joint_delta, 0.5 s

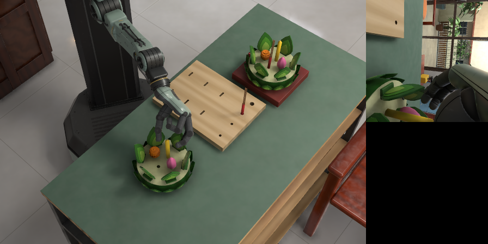R joints -15 2 101 -9 -42 -54, 672 105 130, 65 -46 -61, 59 81 3, 50, tips 20 21 149, 31 91 150, 8 91 150, -13 48 80. Torso joints 749. Base. Camera 1549 -83 1480, -56 15 -81, 27 96 -1

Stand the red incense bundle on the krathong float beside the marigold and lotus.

R486511596499392494499t500500500i500500500m500500501r500500500
